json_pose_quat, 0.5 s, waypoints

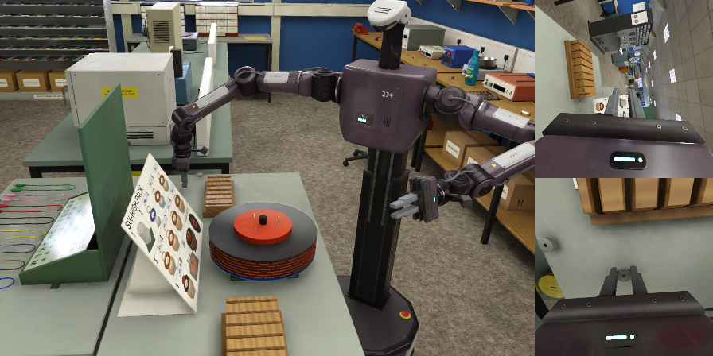R 350 -690 860, 0 0 -100, 79 61 0, 23. L 597 227 1143, 89 -44 -7, -6 -26 96, 16. Base. Camera 1569 449 1680, -77 -47 -44, -53 85 2
{"right": {"position": [0.350, -0.690, 0.860], "rotation": [0.000, -0.439, -0.898, 0.002], "gripper": 0.023}, "left": {"position": [0.597, 0.227, 1.143], "rotation": [0.528, 0.666, 0.300, 0.433], "gripper": 0.016}, "base": [0.000, 0.000, 0.000]}

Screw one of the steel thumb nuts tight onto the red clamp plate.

{"right": {"position": [0.405, -0.558, 0.919], "rotation": [-0.027, -0.182, -0.983, 0.011], "gripper": 0.000}, "left": {"position": [0.596, 0.227, 1.143], "rotation": [0.529, 0.666, 0.300, 0.433]}}
